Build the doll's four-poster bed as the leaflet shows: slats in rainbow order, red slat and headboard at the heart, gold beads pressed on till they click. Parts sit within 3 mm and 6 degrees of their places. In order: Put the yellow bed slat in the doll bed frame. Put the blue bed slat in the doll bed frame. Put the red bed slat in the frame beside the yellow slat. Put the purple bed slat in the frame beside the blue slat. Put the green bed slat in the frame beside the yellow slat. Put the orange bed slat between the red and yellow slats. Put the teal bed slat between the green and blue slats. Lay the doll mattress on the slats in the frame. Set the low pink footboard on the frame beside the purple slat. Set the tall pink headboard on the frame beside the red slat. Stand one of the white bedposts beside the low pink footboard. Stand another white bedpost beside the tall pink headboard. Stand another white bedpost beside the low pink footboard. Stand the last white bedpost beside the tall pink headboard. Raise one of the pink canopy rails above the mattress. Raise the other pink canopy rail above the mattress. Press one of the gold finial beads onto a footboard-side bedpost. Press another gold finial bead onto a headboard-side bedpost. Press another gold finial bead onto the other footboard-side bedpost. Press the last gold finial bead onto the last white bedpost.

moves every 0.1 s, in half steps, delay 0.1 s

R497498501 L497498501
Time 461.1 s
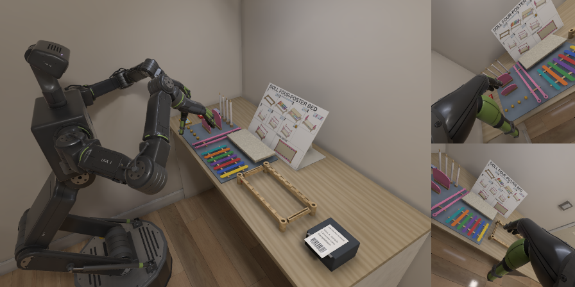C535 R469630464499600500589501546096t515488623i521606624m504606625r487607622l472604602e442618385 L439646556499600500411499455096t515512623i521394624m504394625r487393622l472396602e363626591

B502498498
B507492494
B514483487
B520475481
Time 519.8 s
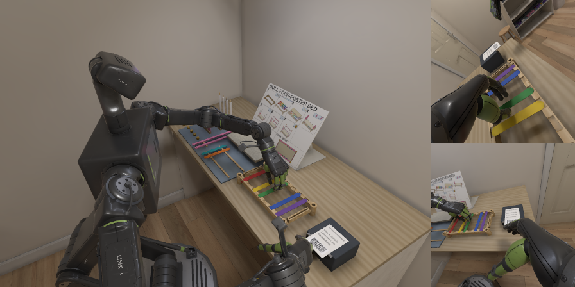C535 R531665363466565568594518530096t515488623i521606624m504606625r487607622l472604602e453631293 L541691448503600497454504589022t515472625i524435626m506435626r490459565l478461558e476651520

L445484573
L436502586
L432510588r500500501
L432510588501498503500
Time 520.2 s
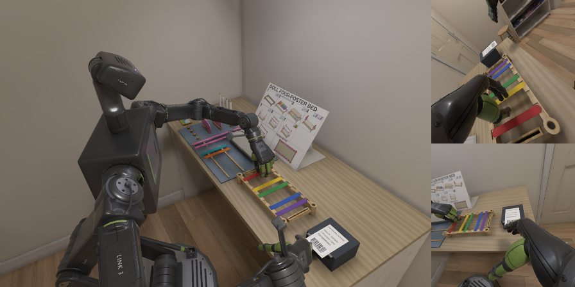C535 R531665363466565568594518530096t515488623i521606624m504606625r487607622l472604602e453631293 L529689465503600498454503589020t515471625i524436626m506436625r490460566l479461559e464648534

L434510585
L433510587501500503500
L432510588
L432510588
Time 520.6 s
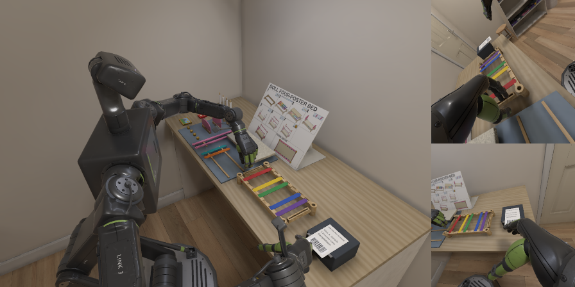C535 R531665363466565568594518530096t515488623i521606624m504606625r487607622l472604602e453631293 L514691484502600498453502588020t515471625i524436626m506436625r490460566l479461559e445644547

L433510587501500503500
L433510587
L433508587
L431510586501500503500
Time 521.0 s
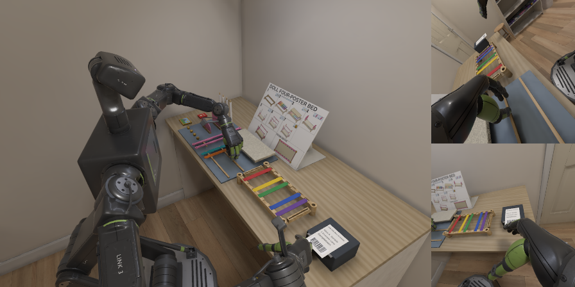C535 R531665363466565568594518530096t515488623i521606624m504606625r487607622l472604602e454631293 L500693503501600499453502588020t515471625i524436626m506436625r490460566l479461559e426635554

L435510583
L441510577
L455516558
L472520535502500501500
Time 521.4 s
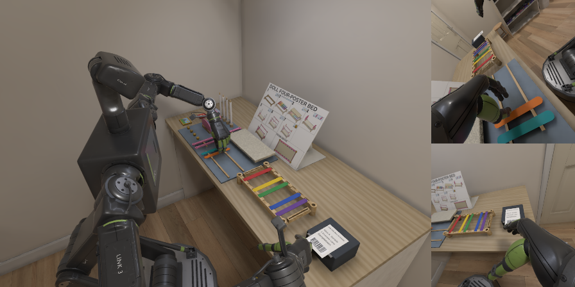C535 R531664363466565568594518530096t515488623i521606624m504606625r487607622l472604602e454631293 L488695519500600499453501588020t515471625i524436626m506436625r490460566l479461559e411621556

L487514516
L497504505
hold
hold
hold
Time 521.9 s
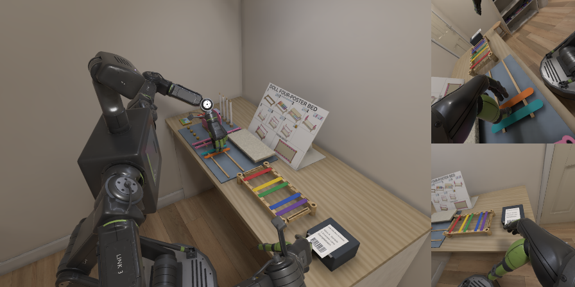C535 R531664363466565568594518530096t515488623i521606624m504606625r487607622l472604602e454631293 L484698524500600500453500588020t515471625i524436626m506436625r490460566l479461559e409618556

hold
L499498497
L500498496
hold
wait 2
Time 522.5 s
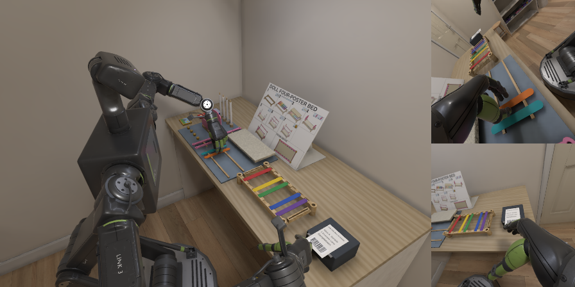C535 R531664363466565568594518530096t515488623i521606624m504606625r487607622l472604602e454631293 L484698523500600500453500588020t515471625i524436626m506436625r490460566l479461559e409619556

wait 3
L502510496
L503518495
L500518496
L499514497
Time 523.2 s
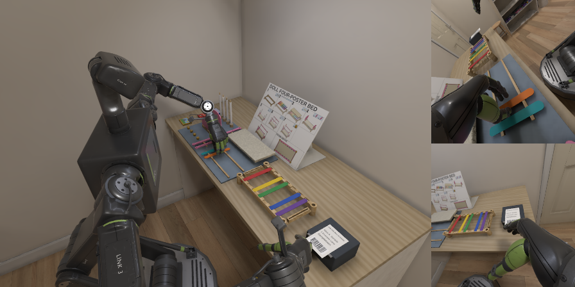C535 R531664363466565568594518530096t515488623i521606624m504606625r487607622l472604602e454631293 L485701523500600499453501588020t515471625i524436626m506436625r490460566l479461559e410620556

L498512499
L500510500
L500506500
hold
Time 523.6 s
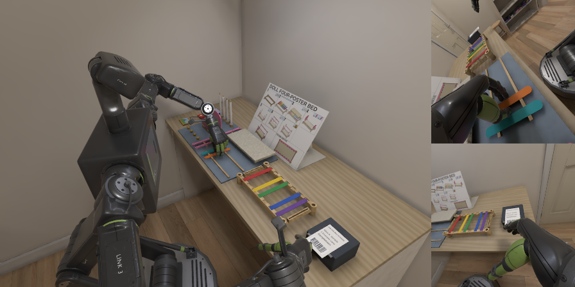C535 R531664363466565568594518530096t515488623i521606624m504606625r487607622l472604602e454631293 L485704522500600499453500588020t515471625i524436626m506436625r490460566l479461559e411621556

hold
Lt500493500i500506500m500505500
hold
Li500506500m500506500
Lt500495498i500502499m500502499
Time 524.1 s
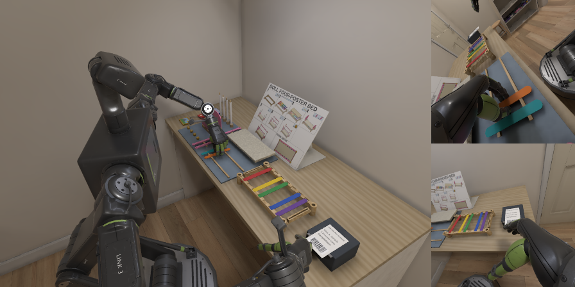C535 R531664363466565568594518530096t515488623i521606624m504606625r487607622l472604602e454631293 L485704522500600500453500588015t515469626i524439626m506439626r490460566l479461559e411622556

Lr500500498l500500499
Ll500500498
Li499502499r500500497
Lr500499498l500500498
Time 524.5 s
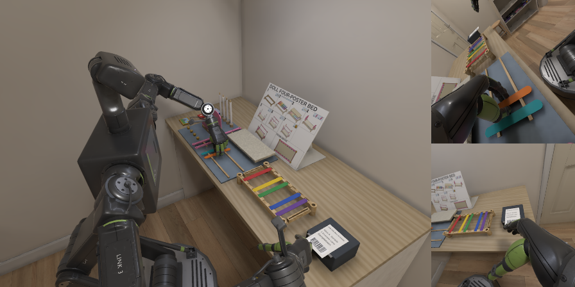C535 R531664363466565568594518530096t515488623i521606624m504606625r487607622l472604602e454631293 L485704522500600500453500588015t515469625i524439626m506439626r490460564l479461558e411622556

hold
L500494500
L500476500
L502454496
L516444479
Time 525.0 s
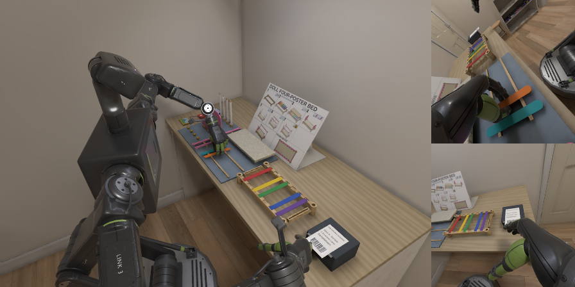C535 R531664363466565568594518530096t515488623i521606624m504606625r487607622l472604602e454631293 L485702522500600500453500588015t515469625i524439625m506439626r490459563l478461557e411621556

L535448460
L554466438
L564482423
L569488417498498499500e574562492
